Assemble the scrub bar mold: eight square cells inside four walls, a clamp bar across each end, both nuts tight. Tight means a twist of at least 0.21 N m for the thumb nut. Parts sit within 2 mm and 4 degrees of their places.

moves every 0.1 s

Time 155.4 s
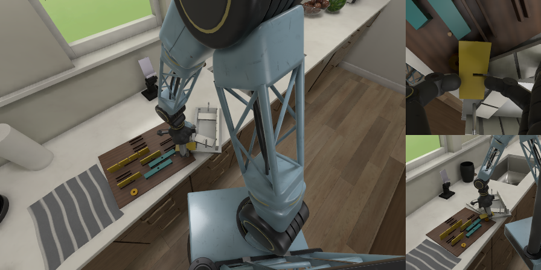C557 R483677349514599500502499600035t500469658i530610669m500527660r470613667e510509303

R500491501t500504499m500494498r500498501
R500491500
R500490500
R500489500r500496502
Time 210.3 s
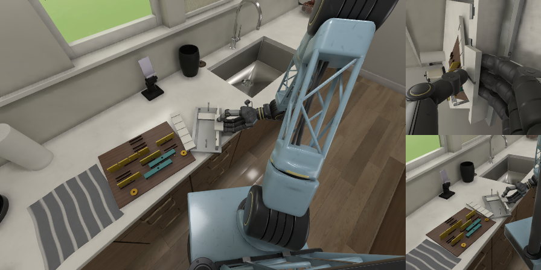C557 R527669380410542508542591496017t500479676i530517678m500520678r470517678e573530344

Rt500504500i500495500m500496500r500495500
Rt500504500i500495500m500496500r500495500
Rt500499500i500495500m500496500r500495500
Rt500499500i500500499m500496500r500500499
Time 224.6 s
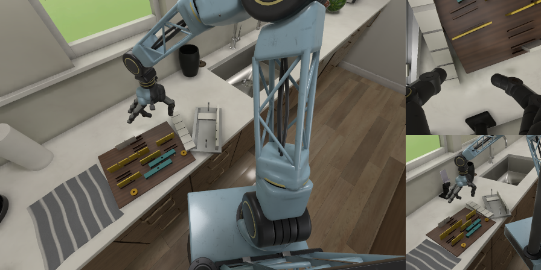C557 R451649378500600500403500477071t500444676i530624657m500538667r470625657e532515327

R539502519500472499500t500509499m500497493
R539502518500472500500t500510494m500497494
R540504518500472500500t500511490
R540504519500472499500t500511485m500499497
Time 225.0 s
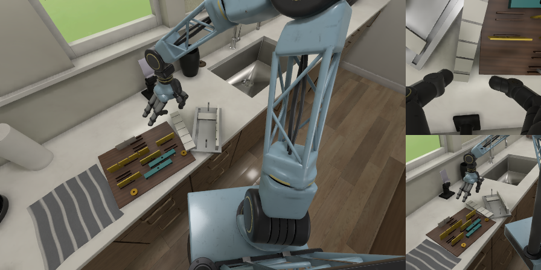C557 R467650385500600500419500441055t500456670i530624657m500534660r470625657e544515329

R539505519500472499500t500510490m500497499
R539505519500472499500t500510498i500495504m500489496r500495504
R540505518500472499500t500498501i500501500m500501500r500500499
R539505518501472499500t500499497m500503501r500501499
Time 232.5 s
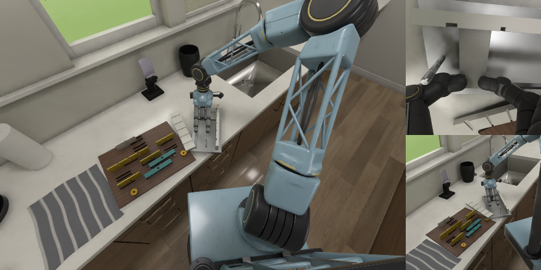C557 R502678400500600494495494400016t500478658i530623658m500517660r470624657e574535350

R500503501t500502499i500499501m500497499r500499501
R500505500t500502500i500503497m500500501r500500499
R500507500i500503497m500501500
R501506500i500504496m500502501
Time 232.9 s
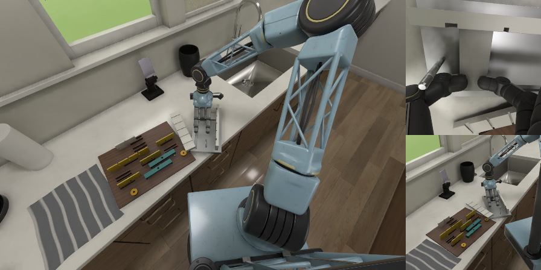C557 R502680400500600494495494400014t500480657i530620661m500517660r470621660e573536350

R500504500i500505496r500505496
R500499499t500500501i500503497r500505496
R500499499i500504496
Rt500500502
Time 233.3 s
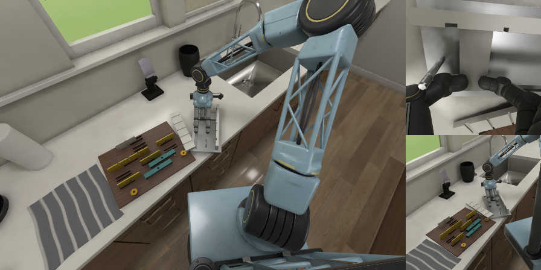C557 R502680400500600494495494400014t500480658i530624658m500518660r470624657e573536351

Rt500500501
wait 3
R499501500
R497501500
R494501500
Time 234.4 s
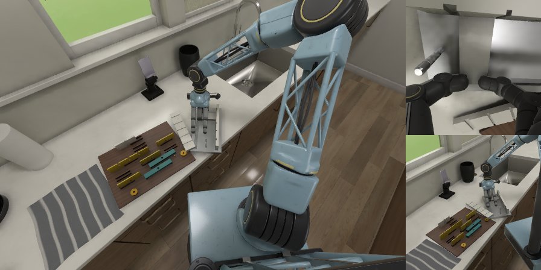C557 R499680400500600494495494400014t500480658i530625656m500518660r470625657e571537352

R492501501
R494501501
hold
R499501500
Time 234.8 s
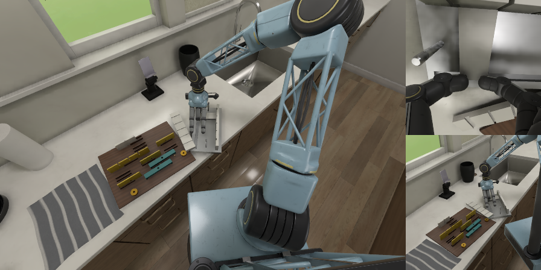C557 R497680400500600494495494400014t500481658i530625656m500518660r470625657e570537352

hold
hold
hold
R500495500
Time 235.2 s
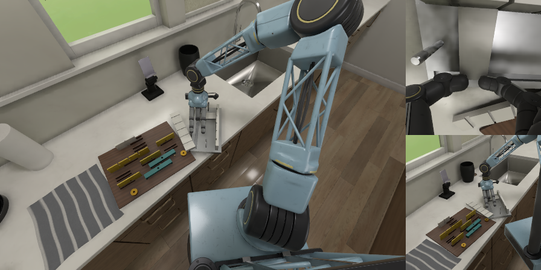C557 R496680400500600494495494400014t500481658i530625656m500518660r470625657e570537353

R500488500
R500476500
R500467500
R500462500
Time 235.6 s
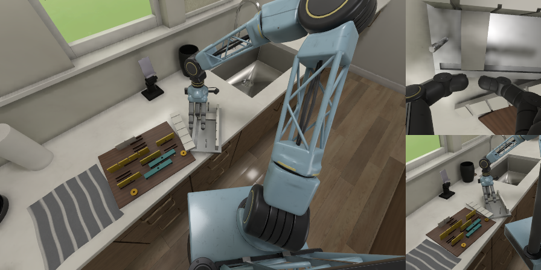C557 R496669400500600494495494400014t500480658i530625656m500518660r470625657e571533348

R500464500
R500472500
R500481500
R500491500
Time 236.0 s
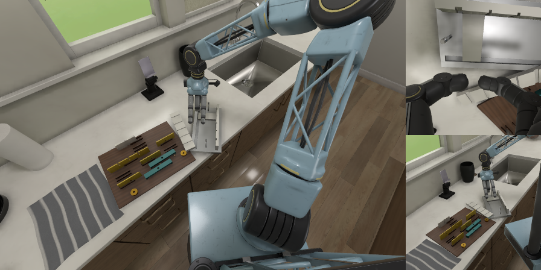C557 R496659400500600494495494400014t500480658i530625656m500518660r470625657e572528342

R500497500
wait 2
Rt500497503m500503503
Rt500485513m500518514
Rt500457521m500544520
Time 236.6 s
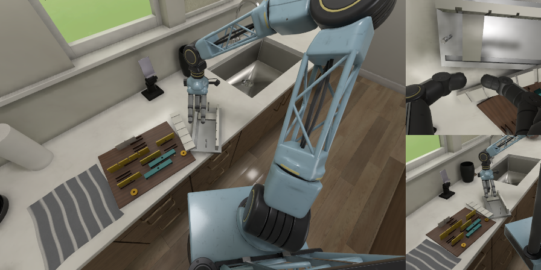C557 R496659400500600494495494400030t500473666i530625656m500527669r470625657e572527342

Rt500439517m500560516
Rt500446507m500554504
Rt500463498m500533498
Rt500481496m500515497
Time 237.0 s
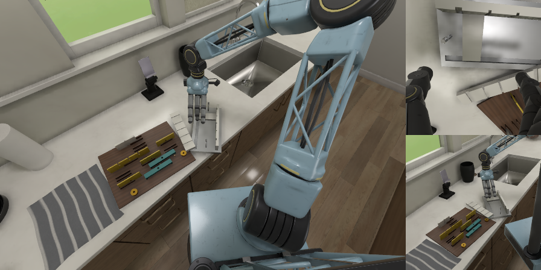C557 R496659400500600494495494400149t500414678i530625656m500587679r470625657e572528342

hold
Rt500495498
R500499500t500501499m500497500
R500497500501502500500t500505499m500493500
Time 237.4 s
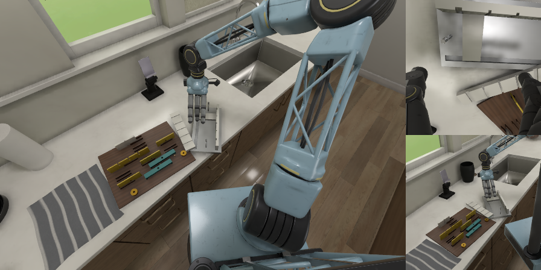C557 R496658400500600494494494400152t500410677i530625656m500588679r470625657e572527342

R501493500502506500500t500508499m500490499
R501486499503512500500t500510499m500490499
R502484499503518500500t500510499m500490499
R502488499502524500500t500508500m500490500
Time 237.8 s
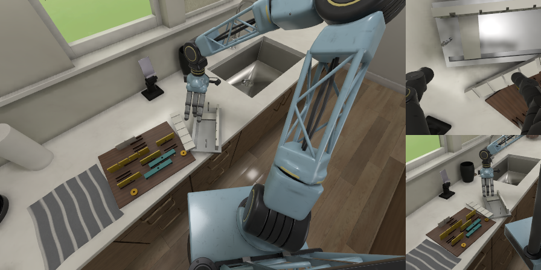C557 R497653400499600498475498403130t500422676i530625656m500575678r470625657e570523336

R502492500501527499500t500507500m500489500
R501493500501528499500t500506500m500489500
R501494500501528500500t500507500m500489500
R502497499501528500500t500507500m500489500
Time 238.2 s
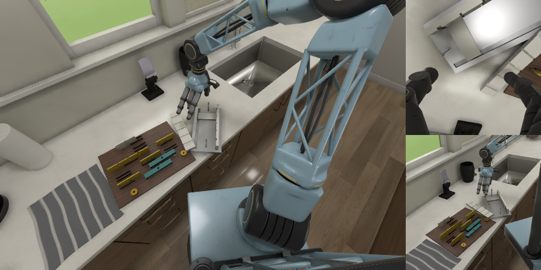C557 R498651400500600500439500421110t500429676i530625656m500562678r470625657e564518331

R502499500500528500500t500508500m500488500
R501500500500528500500t500508500m500488500
R501500500500528500500t500509500m500488500
R502500500500528500500t500509500m500488500
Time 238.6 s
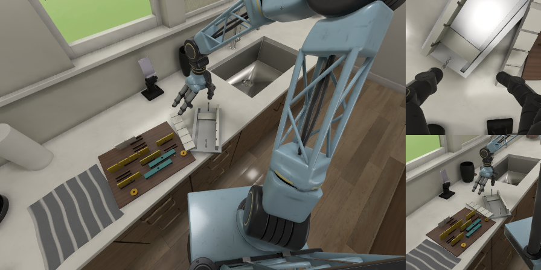C557 R498651400500600500413500451088t500437676i530625656m500548678r470625657e559515328

R502499500500528500500t500509500m500488500
R502500500500528500500t500509500m500495500e493497496
R502500500500528500500t500509500m500495500
R502500500500528500500t500509500m500497500
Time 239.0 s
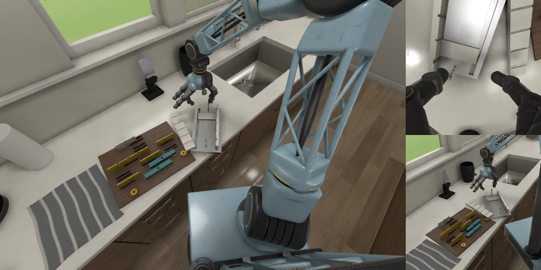C557 R499651400500600500401500489070t500447676i530625656m500540678r470625657e556514326

R501500500500528500500t500510500
R501501499500528500500t500511500
R502501500500528501500t500501500i500499501m500497500r500499500
R502501500500528501500t500503499i500495505m500492499r500497503
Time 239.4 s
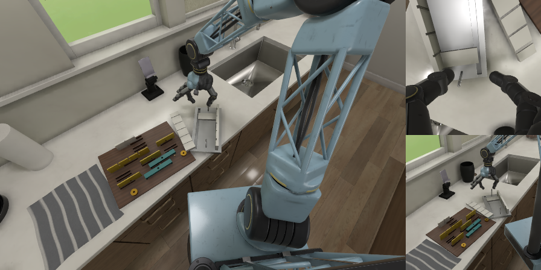C557 R500651400499600500404499529059t500455676i530625657m500537678r470624658e552512323

R502501500500529500500t500502500i500500501m500499500r500500499
R501502500500528500500t500505500m500502500r500501499
R501502500500528500500t500501500m500502500
R502501500500528500500t500503500m500502500
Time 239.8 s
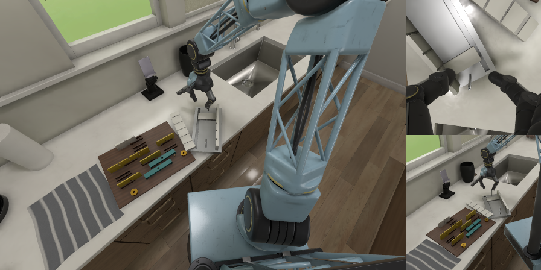C557 R500652400500600501424499565055t500458676i530624658m500536678r470621661e548511322

R502501499500528500500m500501500r500503497
R502501499500528500500
R502502499500528500500t500502500r500503497
R502502500500528500500r500503497
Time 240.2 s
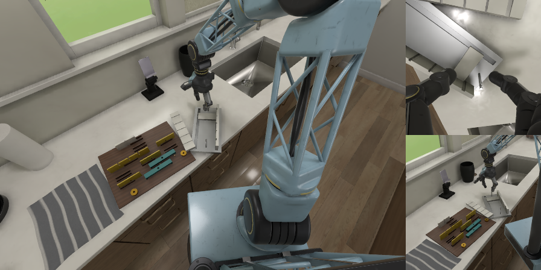C557 R501653400500600501456499590054t500459676i530624658m500537678r470619662e544510321

R501504500500527500500r500503497
R501506500500525501500r500503497
R502511500500522500500r500506494
R502515500500519500500
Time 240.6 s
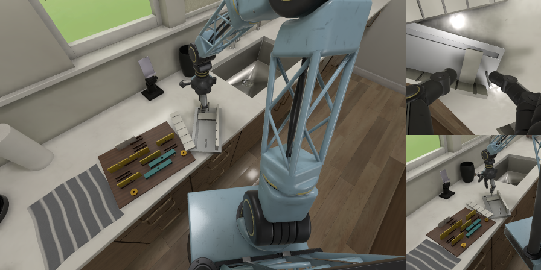C557 R502656400500600501489499599054t500460676i530624658m500537678r470618663e541511321

R501520500501516500500
R500523500501512500500
R501526500500508500500
R500528500500504500500
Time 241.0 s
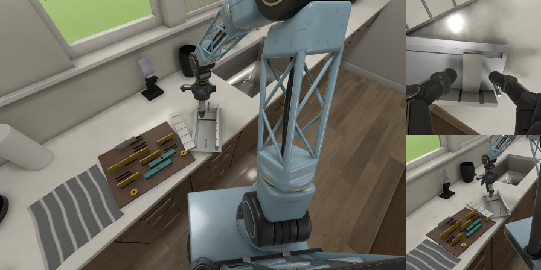C557 R502666400500600501504499600054t500460676i530624658m500537678r470619662e538514325

R500523500
R500514499
R500505500
hold
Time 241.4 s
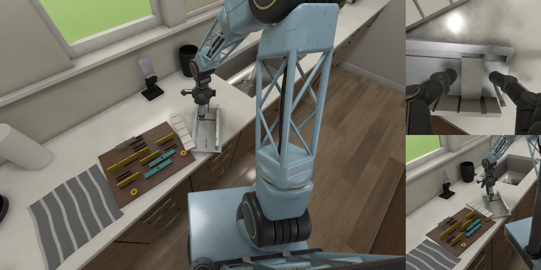C557 R502671400500600501505499600054t500460676i530624658m500537678r470619662e537516329

hold
R500500500
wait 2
R500503500
R501506500e502503505
R501508499e501503505
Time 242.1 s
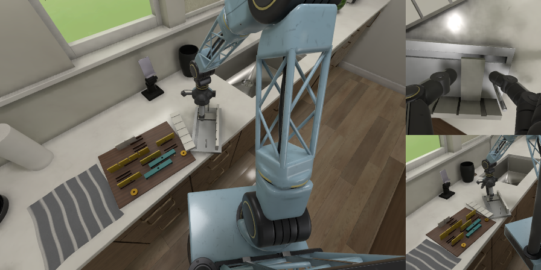C557 R502673400500600501505499600054t500460676i530624658m500537678r470619662e537517330

R501508499501500500500e500503504
hold
hold
hold
hold
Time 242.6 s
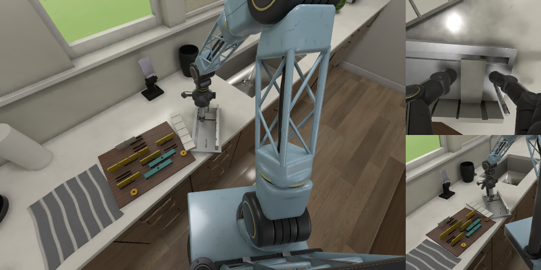C557 R502674400500600502505498600054t500460676i530624658m500537678r470619662e537517331

R500500500
R500503500
R500505500
R500506500
R500506500
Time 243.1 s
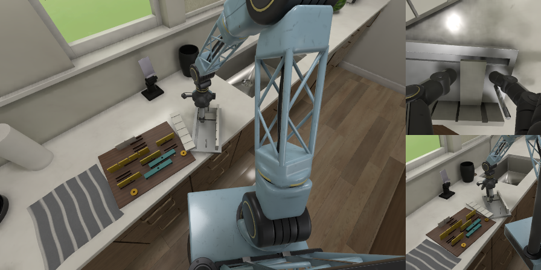C557 R502676400500600502505498600054t500460676i530624658m500537678r470619662e537518332

R500506500
R500506500
R500500500
hold
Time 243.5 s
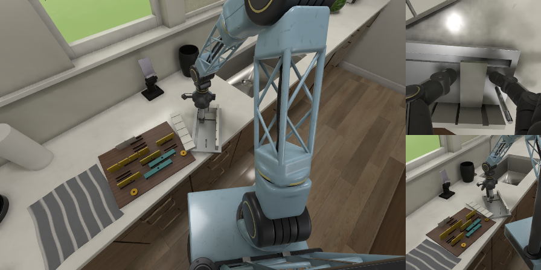C557 R502677400500600502505498600053t500461676i530624658m500537678r470619662e536519333

hold
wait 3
Rt500501500m500499500
R500499500t500505500m500496500
Rt500508500m500492500
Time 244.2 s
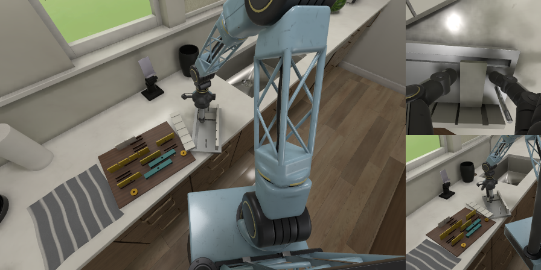C557 R502677400500600502505498600052t500461676i530624658m500536678r470619662e536518333

Rt500511500m500489500
Rt500503499i500500499m500496499r500505496
Rt500501500i500501499m500500501r500506495
Rt500502499i500501499m500497499r500505496
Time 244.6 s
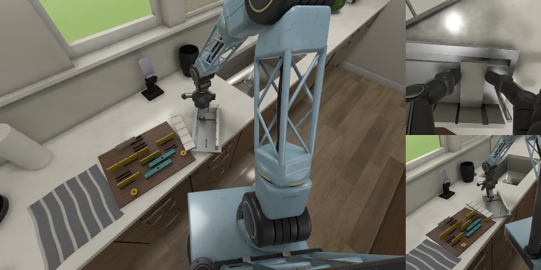C557 R502676400500600502505498600039t500467676i530621660m500530678r470621660e536518333

Rt500505499i500499501m500492499r500499501
Ri500495504m500492498r500493506
Rt500505499i500493506r500491507
Rt500505499i500493505r500492506
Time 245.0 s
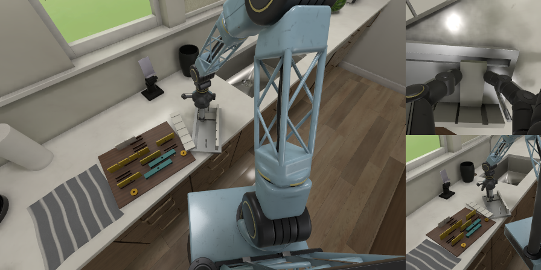C557 R502676400500600502505498600035t500469675i530617663m500527677r470618663e536518333

Rt500505499i500494504r500494504
Ri500495504r500493505
Ri500493504m500495499r500492505
Ri500494504m500495499
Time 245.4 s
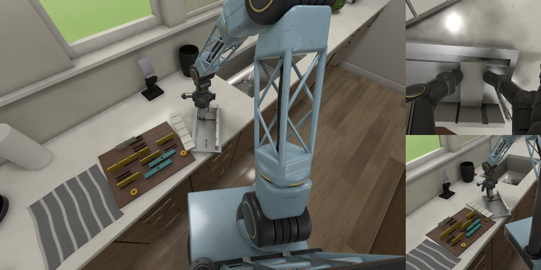C557 R502676400500600502505498600032t500471675i530611668m500526677r470609669e536518333

R498501500i500497502
R496501500i500496502m500495499r500496502
R494501501
R493501501t500504499i500498501m500495499r500496502
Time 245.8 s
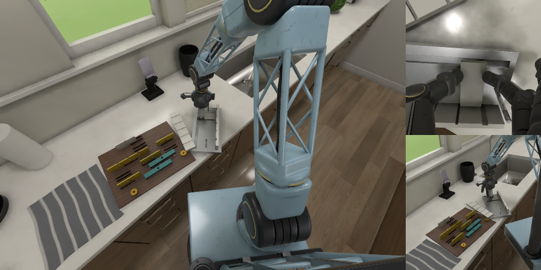C557 R501676400500600502505498600030t500471675i530604672m500525677r470604672e536518333

R493501500i500497501r500496502
R493501500
R493502500
R493502500i500498501
